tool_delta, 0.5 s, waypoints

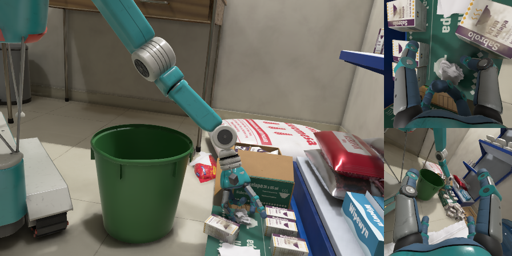R -418 72 343, 66 9 74, 72 19 -66, 126, tips 0 -73 123, 72 0 123, 0 72 123, -72 0 123. L 184 462 714, 31 88 -37, -78 1 -63, 64, tips 0 38 123, 73 0 123, 0 -38 123, 17 0 79. Camera 567, 3 31 95, 100 -10 0

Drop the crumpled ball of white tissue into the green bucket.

R500500500 L500500500500500500468t500480499m500514501r500500501
